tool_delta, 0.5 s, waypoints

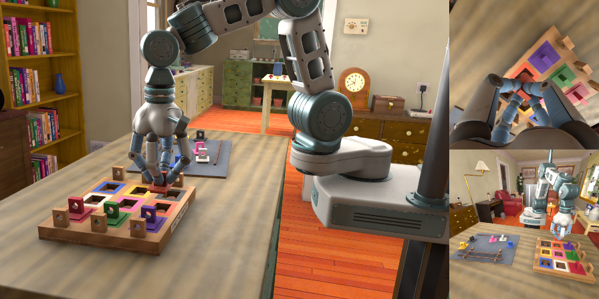R -124 290 744, 0 100 0, -98 0 18, 22, tips 0 -20 157, 9 0 157, 0 21 157, -10 0 157. Base. Camera 396, 1 29 96, 100 -4 0

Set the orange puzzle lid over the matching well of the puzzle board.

R501501510500501500485t500511495i484499490m499484492r517499490 B500500500
